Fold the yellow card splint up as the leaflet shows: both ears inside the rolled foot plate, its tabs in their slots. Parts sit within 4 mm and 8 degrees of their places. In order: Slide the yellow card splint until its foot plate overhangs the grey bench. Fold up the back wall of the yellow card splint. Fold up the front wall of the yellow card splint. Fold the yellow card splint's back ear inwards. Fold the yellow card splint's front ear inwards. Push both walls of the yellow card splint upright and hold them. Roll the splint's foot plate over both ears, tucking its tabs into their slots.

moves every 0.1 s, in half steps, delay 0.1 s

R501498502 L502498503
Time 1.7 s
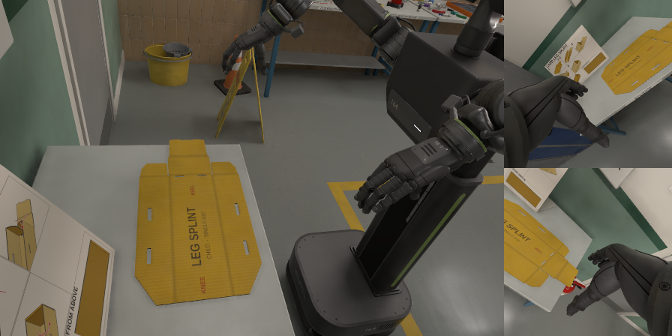C540 R509595456500600500402500479080t513490603i518589604m503590605r489590602l476588586e562546531 L567587345500600500598500521081t513510603i518411604m503410605r489410602l476412586e661554327

B503498500
B510491501
B519483503
L495500506 B528475504
B536468504
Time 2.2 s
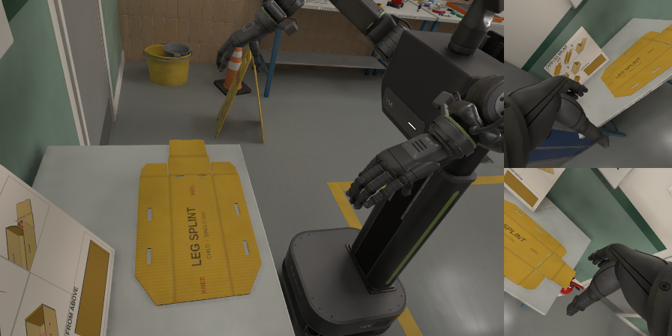C540 R502594459500600500402500478080t513490603i518589604m503590605r489590602l476588586e553546535 L560587348500600500598500522081t513510603i518411604m503410605r489410602l476412586e653554332

B542462505
B546459505
B548458506
L503498500 B547458506
B544461505
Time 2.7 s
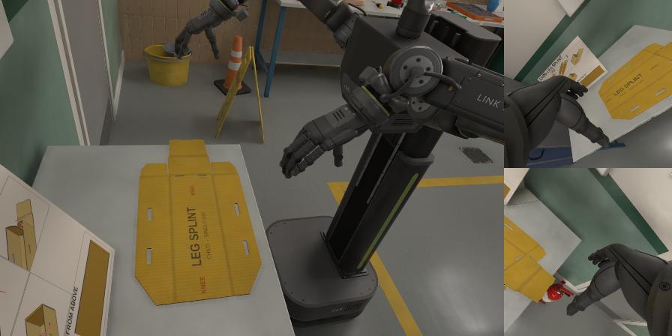C540 R472595472500600500403500476080t513490603i518589604m503590605r489590602l476588586e522546549 L532588363500600500597500524081t513510603i518411604m503410605r489410602l476412586e627554348

B539465504
B533471504
B525477503
B516486502
B507494501
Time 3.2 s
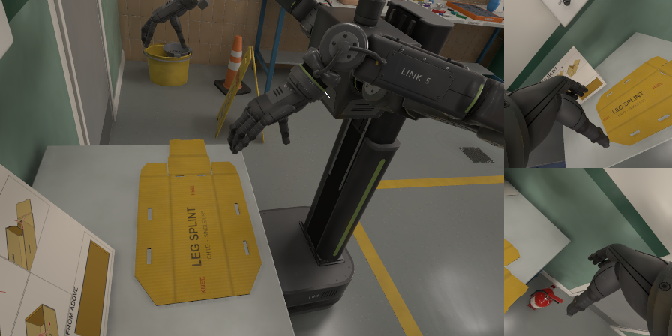C540 R452595481500600500403500475080t513490603i518589604m503590605r489590602l476588586e503545558 L514587373501600500597500525081t513510603i518411604m503410605r489410602l476412586e610555358

hold
hold
R503500500
hold
hold
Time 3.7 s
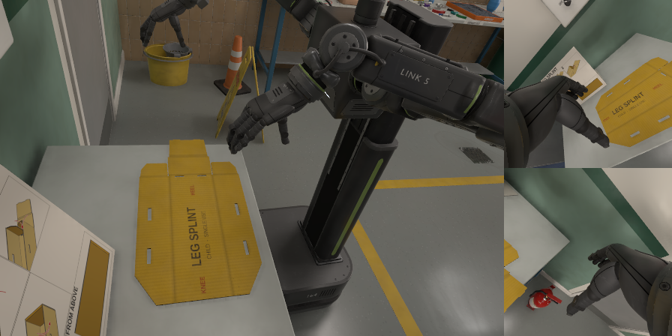C540 R453594480500600500403500475080t513490603i518589604m503590605r489590602l476588586e502546558 L515587372500600500597500525081t513510603i518411604m503410605r489410602l476412586e610554358

hold
hold
hold
Rt500499500i500501500
Rt500494498i500507497m500504498r500502499
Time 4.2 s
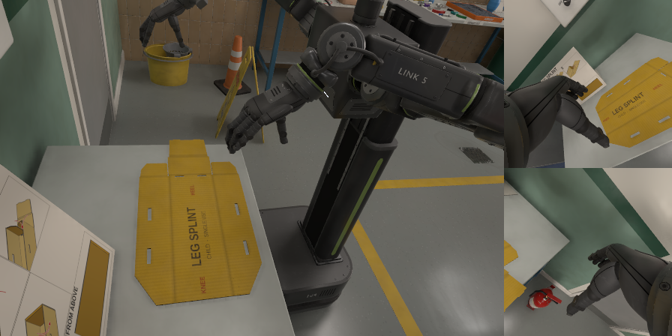C540 R453594481500600500403500475080t513489603i518589604m503590605r489590602l476588586e502546558 L515587372500600500597500525081t513510603i518411604m503410605r489410602l476412586e610554358

Rt498487493i500515492m500511494r500508496l500504497
Rt500483489i500518488m500516490r500513492l499508494
Rt501484488i500515488m500516488r500514491l498514488
Rt501490491i500508492m500511491r500514490l498515486
Ri500505495m500506494r500510492
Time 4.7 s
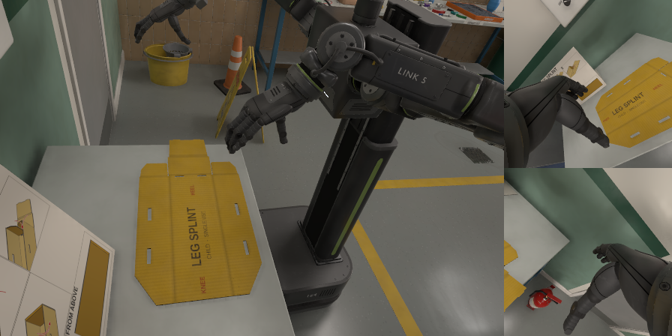C540 R453594481500600500403500475080t513470591i518608592m503608593r489605593l475599577e502546558 L515587372500600500597500525081t513510603i518411604m503410605r489410602l476412586e610554358

Rm500503498
Rl499502497
Lm500501500
Li498500500m500513500r500507501l500501501
Li497500500m500540488r500532497l501517506
Li496500500m501547471r501553476l505544499
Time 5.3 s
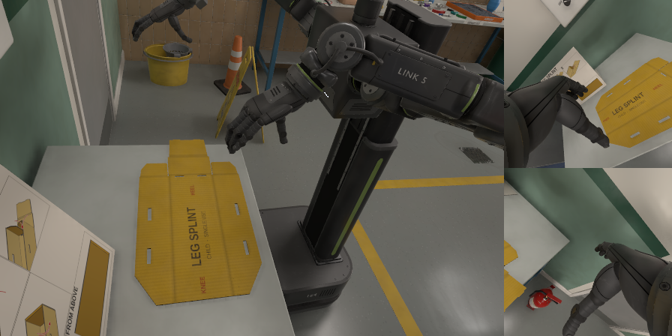C540 R453595481500600500403500475080t512468589i518610590m503611591r489611588l474603572e502546558 L515587372500600500597500525081t513510603i517411604m503418605r489414603l476413586e610554358

Li497500500m502537460r502548460l506553476
Li498500500m502517468r502525458l504537460
Lr501505474l501513465
Lr500500492l500501484
Lm500500498r500500496l501500496
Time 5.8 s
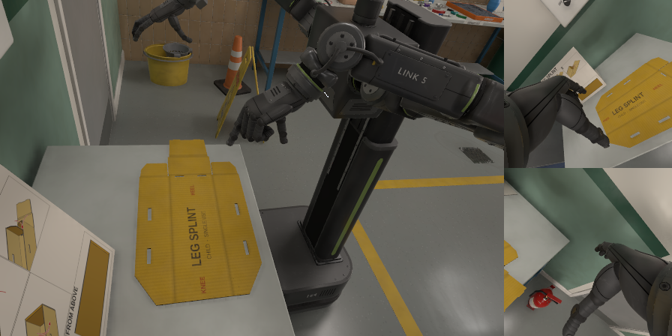C540 R453595481500600500403500475080t513468589i518610590m503611591r489611588l474603572e502546558 L515587372500600500597500525061t513510603i513411604m505463564r492466558l482467553e610554358

L501500502r500500498l501500498
L502506499500502500500
L502514496503504500500
L501528492505506504500e503534490
L497544490506510505500e501548487
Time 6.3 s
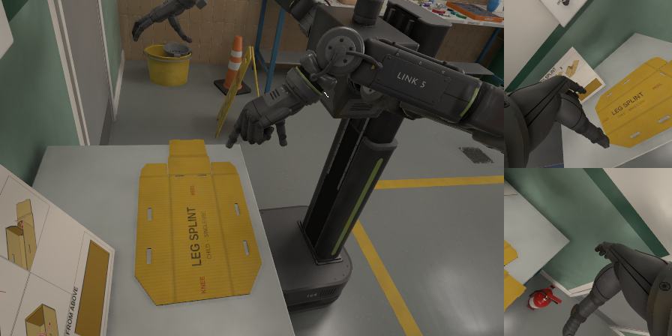C540 R453595481500600500403500475080t512468589i518610590m503611591r489611588l474604572e502546558 L515590371500600502597500523061t513511603i513411604m505463562r492466556l482467550e610557357

L491558494508516507500e498562484
L483572507509524506500e490576480
L473584524508532507500e475586479
L460590547506540508500e457594479
L449592572503548510500e441596481
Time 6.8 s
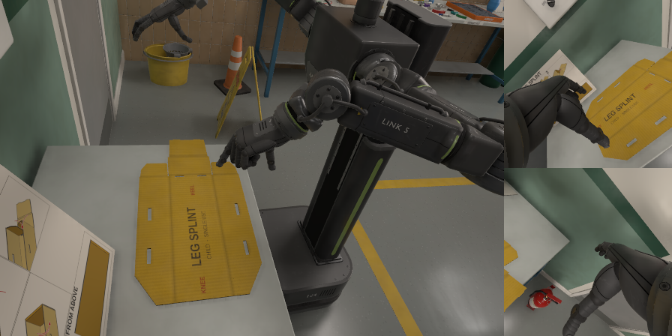C540 R453594481500600500403500475080t512468589i518610590m503611591r489611588l474604571e502546558 L510606374496600508600504504061t513511603i513411604m505463562r492466556l482467550e607573353

L441590595498554511500e421598486
L437584618494562512500e405574492
L437574635488568514500e393554499
L443564646482572516500e385530505
L456556646477572517500e385518512
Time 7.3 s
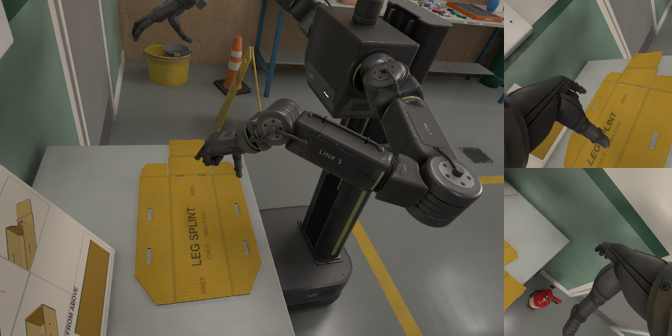C540 R453594481500600500403500475080t512468589i518610590m503611591r489611588l474604571e502545558 L496624398491599506590511459061t513511603i513411604m505463562r492466556l482467550e587589352

L467550638473570517500e390502516
L478544620470566517500e397486521
L487540601469560515500e408472520
L495534578471552514500e420470523
L500528557474544512500e437470522
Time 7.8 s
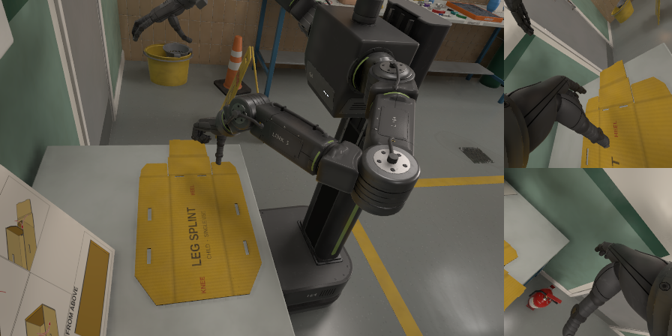C540 R453595481500600500403500475080t512468589i518610590m503611591r489611588l474604571e502546558 L490634423479597491559506419061t513511603i513411604m505463562r492466556l482467550e565586356

L502520540479534508500e453472517
L503512525486522505500e466478515
L502506513492512503500
hold
hold
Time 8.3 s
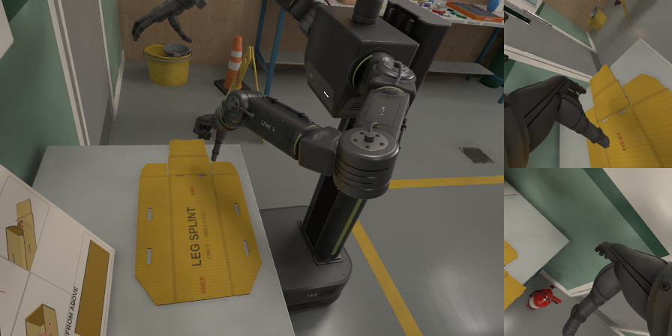C540 R453595481500600500403500475080t512468589i518610590m503611591r489611588l474604571e502545558 L490637428473595485545499410061t513511603i513411604m505463562r492466556l482467550e559582358

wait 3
L503498500
L504498502
hold
hold
R504504499
R517534483 L503504500
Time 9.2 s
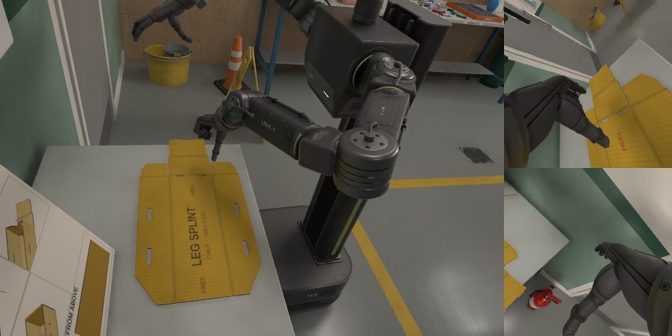C540 R453595481500600500403500475080t512468589i518610590m503611591r489611588l474604571e502545558 L490637428473595485545499410061t513511603i513411604m505463562r492466556l482467550e559582358

R531566465500502500500 L503510500
R542590452 L503516500
R547598449500502500500 L503518500
R547600449498502501500e472528444 L501518502
R548600450498502501500e471530437 L501516502
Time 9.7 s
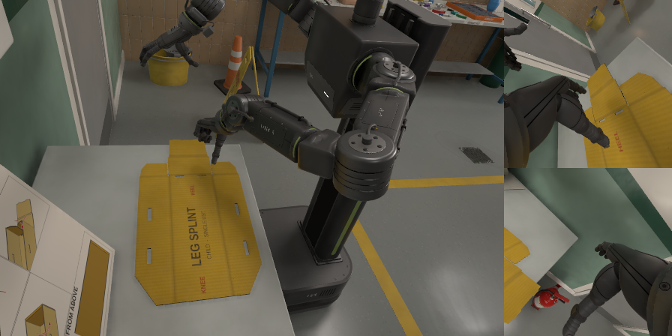C540 R460612471500600500403500477080t512468589i518610590m503611591r489611588l474604571e497550550 L490640428473595485545499410061t513511603i513411604m505463562r492466556l482467550e559584358

R548600450e470538432 L501516502
R547598449500502500500e471544430 L503516500
R547600449500502500500e473550426 L503516500
R547600449e476556423 L501516502
R547600449498502501500e481560423 L502516503
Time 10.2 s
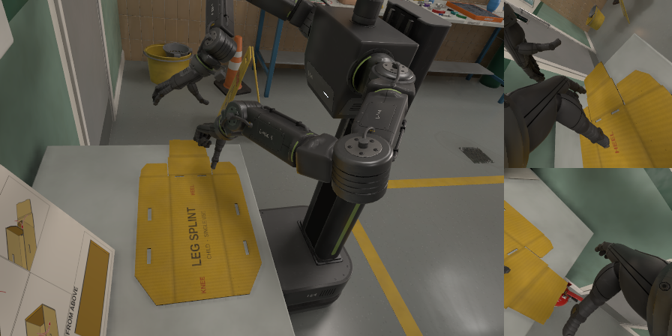C540 R470635460500600501402500478080t512468589i518610590m503611591r489611588l474604571e491559534 L490644428473595485545499410061t513511603i513411604m505463562r492466556l482467550e559585359

R543598451e486564423 L502516503
R535594457498502501500e491566430 L502516503
R524588465e495566442 L501516502
R505582476e497560458 L501516502
R489570488 L501516502
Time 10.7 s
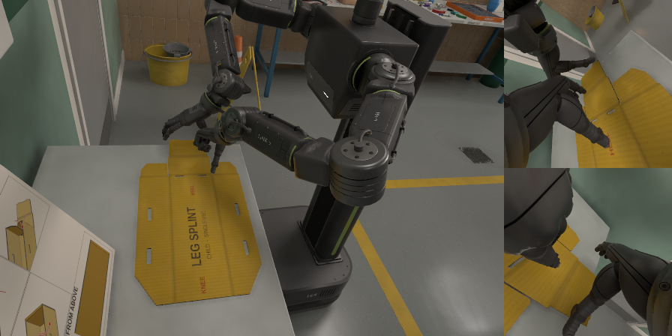C540 R477655451499600500402499479080t512468589i518610590m503611591r489611588l474604571e489573520 L490648428473595485545499410061t513511603i513411604m505463562r492466556l482467550e558587359

R486546495
R491522501 L502506503
hold
hold
hold
hold
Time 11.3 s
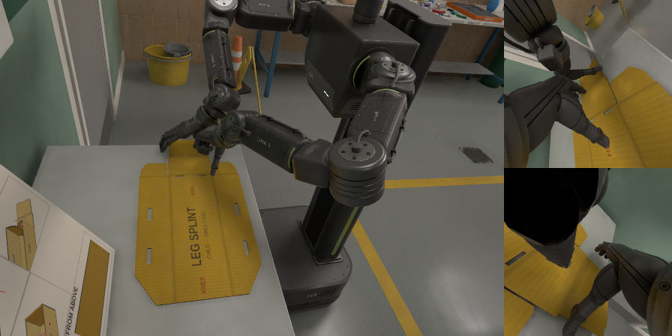C540 R475661450499600500402499479080t512468589i518610590m503611591r489611588l474604571e489577519 L490650428473595485545499410061t513511603i513411604m505463562r492466556l482467550e558588359

hold
hold
R502496503
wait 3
R502506503 L495498496
R502514503e498526504 L490498493
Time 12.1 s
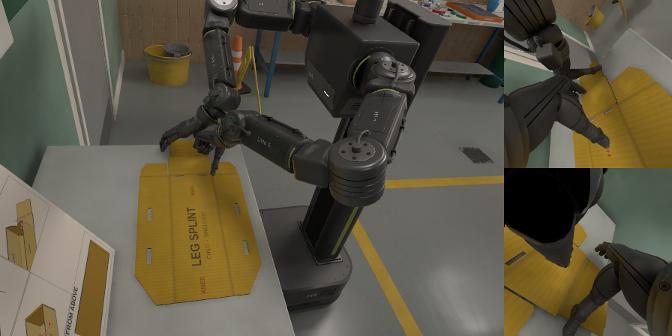C540 R475661450499600500402499479080t512468589i518610590m503611591r489611588l474604571e489577519 L490650428473595485545499410061t513511603i513411604m505463562r492466556l482467550e558588359

R504520505500502500500e499534506 L485498489
R504520505e499536508 L483498490
R502520506 L488498494
R504520505
R504520505 L500498500498498501500
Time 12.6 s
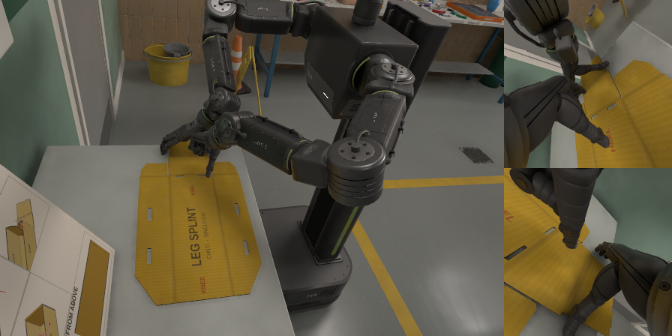C540 R475665451499600500402499480080t512468589i518610590m503611591r489611588l474604571e488583520 L487650426473595485545499410061t513511603i513411604m505463562r492466556l482467550e558588359

R504520505 Le495496504
R502520503
Rt500501500m500498502
R501518504m500497502
Rm500496503
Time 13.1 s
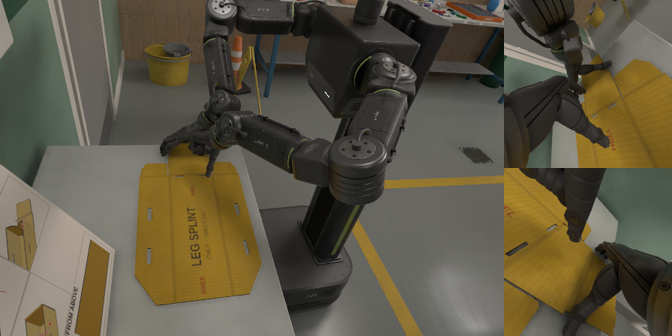C540 R475666451499600500402499480080t512468588i518611589m503614588r489611588l474604571e488584520 L487649426473595485545499411061t513511603i513411604m505463562r492466556l482467550e557587359

Ri500499501m500495504
Ri500498501
Rm500494505
Rt500501501m500493505 L498500504
Rt501501502
Rm500492506
L498500501
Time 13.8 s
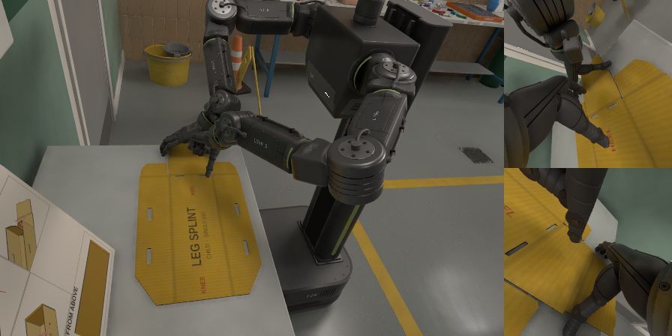C540 R475666451498600500402498480080t513468588i518610589m503613589r489611588l474604571e488584520 L487650426473595484545499411061t513511603i513411604m505463562r492466556l482467550e557588360

Rm500491506
Ri500498501m500491506
hold
R502508503t500506506i500494505m500490507r500494505l502495506
R502492503t500511509i500489509m500486510r500488509l502490510
R502484503t500512510i500489509m500486511r500488509l502489510
Ri500488509m500486510r500487508l501489509
Ri500487508m500485509r500490506l500495504
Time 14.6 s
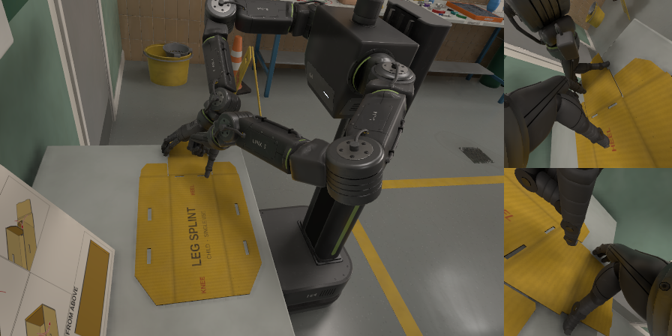C540 R475664451499600500402499480080t513476596i518600598m503605598r489599597l476593582e488582521 L487650426473595485545498411061t513511603i513411604m505463562r492466556l482467550e557588360

Rt500506503i500493504m500490504r500495503l500496503
Rt500499500i500496501m500490504r500501499
Rt500493494m500490504
R503504508
R502504516i500499500
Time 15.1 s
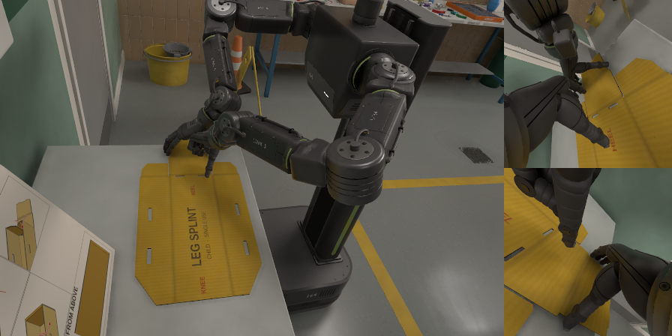C540 R475663451498600500402498480080t513472593i518595600m504601601r489597598l476589585e488582521 L487650426473595485545499411061t513511603i513411604m505463562r492466556l482467550e557587360

R497506527t500500499i500502499m500492503r500501500
R496506538t500505503i499500500m499494501
R493506542t500508505i500497501m498493501
R496506538t500510506i500495502r500498501
R497506530
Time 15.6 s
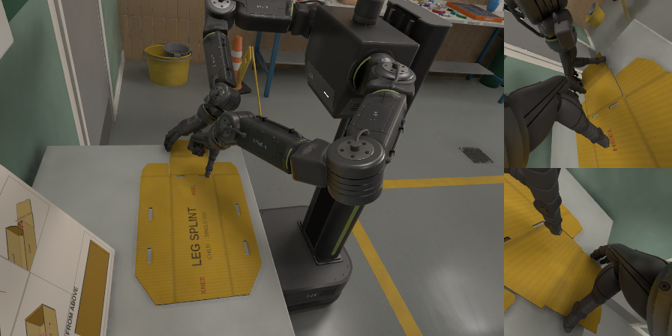C540 R474663457498600499402497479080t513477596i518594601m505598600r489598598l476589585e488582527 L487650426473595485545499411061t513511603i513411604m505463562r492466556l482467550e557588360

Rt499504502i500498501e499494508
Ri500496502m498494503l500498501
Ri499493503l500498502
Rm499493503
Ri499492503
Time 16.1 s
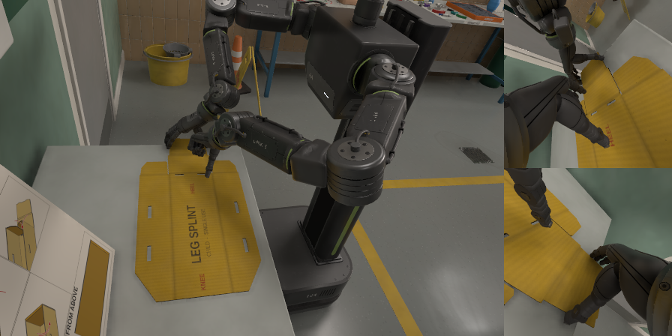C540 R474663459498600500402497480080t513480597i518595601m505597601r489596599l476588586e488580528 L487650426473595485545499411061t513511603i513411604m505463562r492466556l482467550e557588360

R500506510
R499504518
R495504531
R495504544t499503501i500495502m498494502l500499501
R493506548t499503502
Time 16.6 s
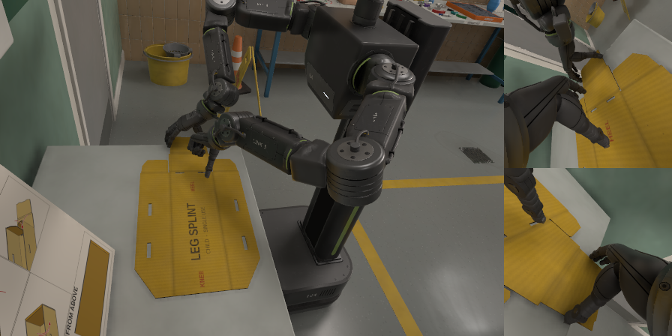C540 R473663462498600500402498480080t513481598i518591602m505594602r489596599l476587586e488580532 L487650426473595485545499411061t513511603i513411604m505463562r492466556l482467550e557588360

R495506544m498496502
R496504532t499503502i499496502m500497502
Rt498504502l500499500
Rt498505502i499495503m500496502
R501502504t499505502i500494503m500496501l500498501
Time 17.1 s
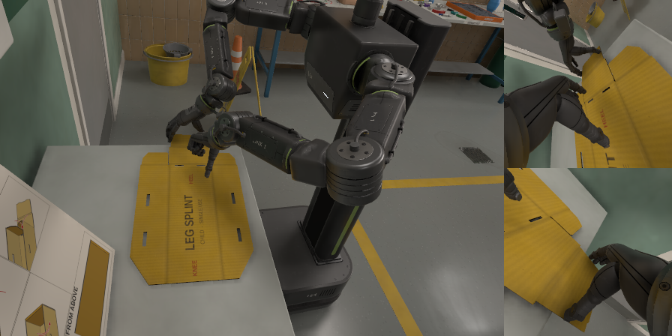C540 R472663468499600500402499480080t514483600i518591603m504590605r489596599l477583588e488579537 L487650426473595485545498411061t513511603i513411604m505463562r492466556l482467550e557588360

Rt499505501m500496500
Rt499505502i500494502m500496500
Ri499494502m500496500l499500500
Rt500504501l500499500
Rt500500501i499500500m500502499r500502499l500504498
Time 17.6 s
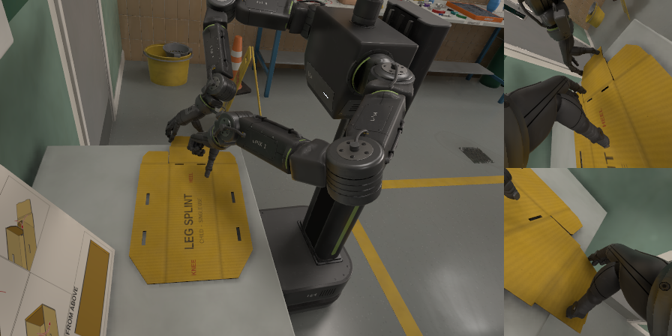C540 R471663468499600500402499480080t512487602i518587605m504584605r489596599l477580590e488579538 L487650426473595485545498411061t513511603i513411604m505463562r492466556l482467550e557588360

R504500502t500491496i500512494m500515493r500508495l499513492
R502498503t501483490i500520488m500521490r500511493l497524482
R501496502t500483489i501523485m500521488r500512490l498519484
R501496502t499487488i500515488m500513491r500508493
Rt500494493i500507493m500507494l500505494
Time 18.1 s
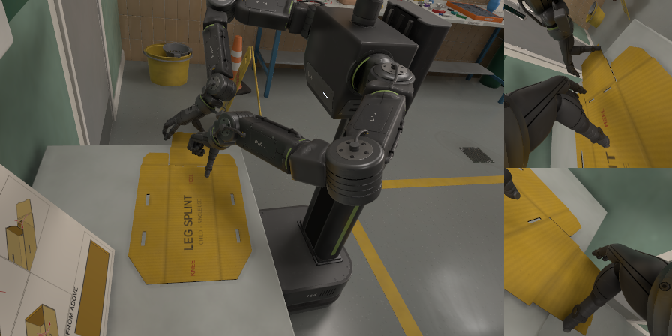C540 R472663468499600500402499480080t512471592i518608594m504607593r489609589l475602573e488579538 L487650426473595485545498411061t513511603i513411604m505463562r492466556l482467550e557588360

Ri500502496l499503496
Rm500502499
hold
hold
R512500499500506500500l500500501
R520502497498512501500
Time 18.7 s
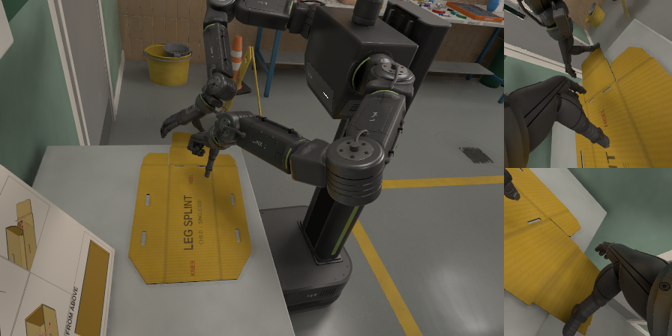C540 R472663468499600500402499480080t513469588i518610590m504611591r489611588l474605569e488579538 L487650426473595485545498411061t513511603i513411604m505463562r492466556l482467550e557588360

R520512497l501500500e497508480
R512522499500506500500e498512484
R506528501l500501499
R501528502
R501518502
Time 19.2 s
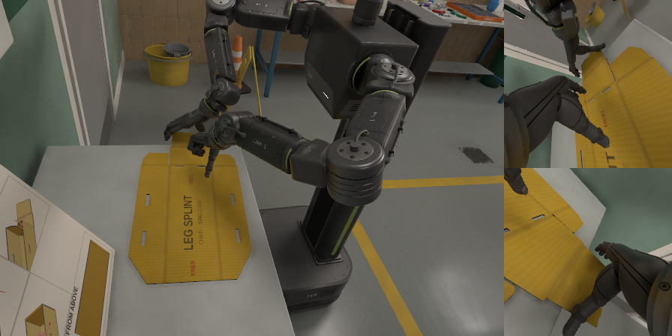C540 R474667468499600500401499485080t513469588i518610590m504611591r489611588l474606569e488582535 L487650426473595485545498411061t513511603i513411604m505463562r492466556l482467550e557588360

hold
Rt500500501
hold
hold
hold
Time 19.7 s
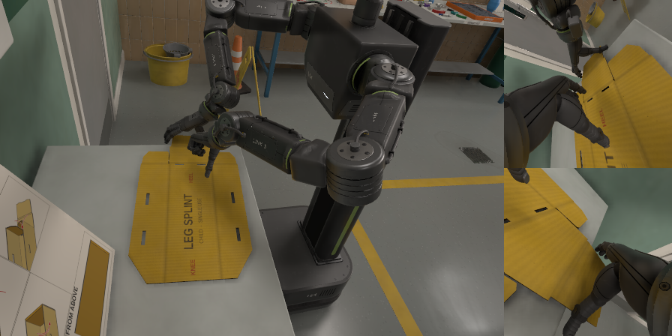C540 R474668468500600500401500485080t512469589i518610590m504611591r489611588l474606569e488583534 L487650426473595485545498411061t513511603i513411604m505463562r492466556l482467550e557588360

Rt501501501i500498501m500499501r500499501l500499502 L501502512
Rt501506506i500493506m500493506r500494505l502495507 L501504519
Rt501511509i500488509m500488509r500489509l502490511 L500506524
Rt501507507i500488509m500487509r500488509l502491510 L500508527
Rt501498498i500487508m500487508r500488508l501490509 L500508527
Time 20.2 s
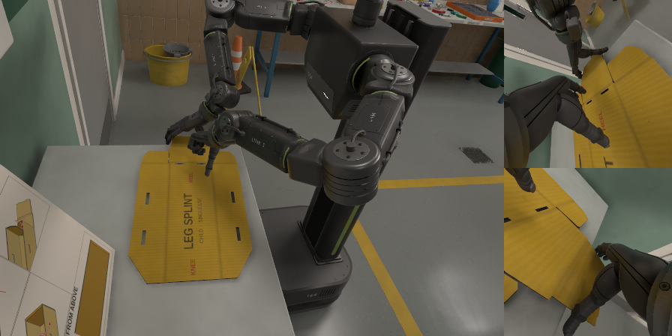C540 R475668468500600500401500485080t512472593i518603596m504603597r489603594l476599577e488583534 L487651429473595485545498411061t513511603i513411604m505463562r492466556l482467550e555589361

Rt501499498i500498501m500501499r500495503l501497503 L500508527
R501502502t500503500i500497501r500499500 L499508526e479500513
R502500503t500507504l500501499 L500508527e479500513
R500498507t500509506i500496502m500499500l500499501 L500508527e481508514
R497498517r500501500 L500508527e482512513
